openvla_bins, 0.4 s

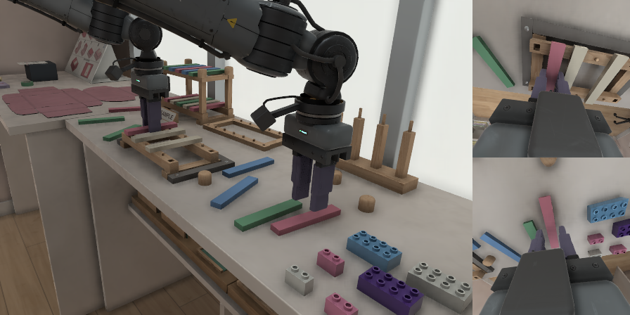R 113 60 573, -2 93 36, 52 32 -79, 31. L -201 -77 883, -2 93 37, 61 30 -73, 21. Base. Camera 308, 2 -93 -36

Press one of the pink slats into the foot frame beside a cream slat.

128 128 128 128 128 128 85 128 135 131 128 128 128 1 128 128 128
